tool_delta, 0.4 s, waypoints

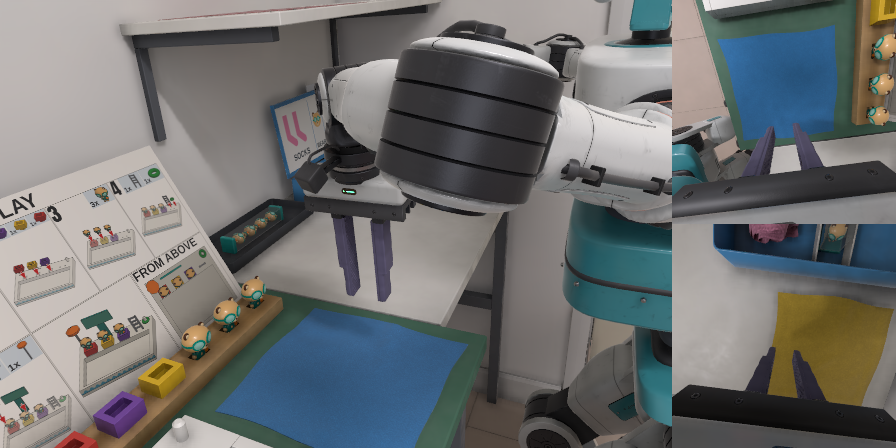R 201 392 1158, -1 100 0, 48 0 88, 32. L 16 353 594, 4 100 8, -90 0 45, 33. Base. Camera 459, -3 40 92, 100 8 0

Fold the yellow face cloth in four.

R486493548500499498500 L500500500 B500500500
